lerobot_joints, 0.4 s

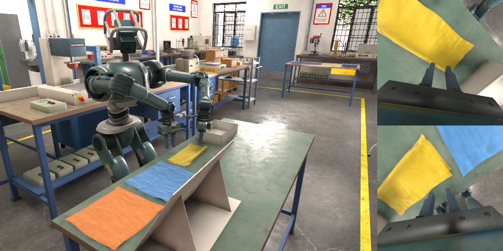R joints 101 24 -123 113 -96 61 -66, 388 -80 65, 8 0 -100, -41 -91 -3, 28. L joints 87 19 -104 80 94 -77 -95, 487 67 66, -9 -1 -100, -42 91 3, 26. Torso joints 400. Base. Camera 1122 -1089 621, -50 80 -33, 85 53 1
{"right_j1.pos": 101.1, "right_j2.pos": 23.7, "right_j3.pos": -122.5, "right_j4.pos": 113.2, "right_j5.pos": -96.4, "right_j6.pos": 60.5, "right_j7.pos": -66.2, "right_grip.pos": 25, "left_j1.pos": 86.7, "left_j2.pos": 19.3, "left_j3.pos": -104.0, "left_j4.pos": 80.0, "left_j5.pos": 94.3, "left_j6.pos": -76.5, "left_j7.pos": -94.9, "left_grip.pos": 24, "t1.pos": 400.2, "forward.pos": 0.0, "left.pos": 0.0, "turn_left.pos": 0.0}

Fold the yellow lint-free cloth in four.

{"right_j1.pos": 100.6, "right_j2.pos": 18.9, "right_j3.pos": -121.4, "right_j4.pos": 111.3, "right_j5.pos": -96.7, "right_j6.pos": 60.4, "right_j7.pos": -79.1, "right_grip.pos": 29, "left_j1.pos": 85.7, "left_j2.pos": 11.9, "left_j3.pos": -102.9, "left_j4.pos": 69.3, "left_j5.pos": 96.4, "left_j6.pos": -78.9, "left_j7.pos": -115.0, "left_grip.pos": 28, "t1.pos": 400.1, "forward.pos": 0.0, "left.pos": 0.1, "turn_left.pos": 0.0}
